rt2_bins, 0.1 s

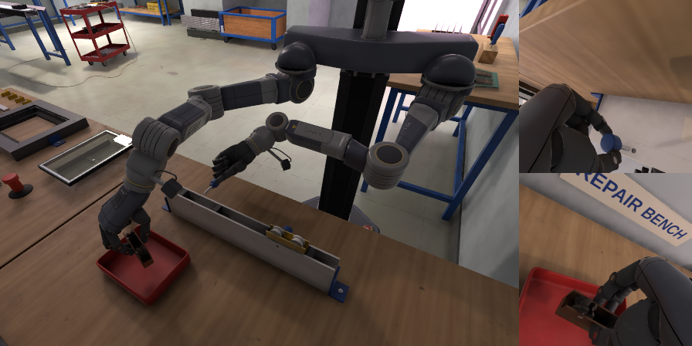R 698 -403 88, 0 0 -100, 86 -51 0, 17, tips 15 30 124, 25 61 126, 7 62 125, -10 42 56, -22 41 51. L 461 -327 81, 97 -24 4, 14 69 71, 7, tips 15 -32 124, 16 -63 125, 7 -45 63, -10 -43 56, -22 -42 51. Base. Camera 934 -25 575, -71 -27 -65, -33 94 -2

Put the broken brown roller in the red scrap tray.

0 128 128 120 128 128 128 249 128 128 128 128 128 128 128 128 128 128 128 128 128 128 128 128 128 128 128 128 128 255 128 128 128 128 128 128 128 128 128 128 128 128 128 128 128 128 128 128
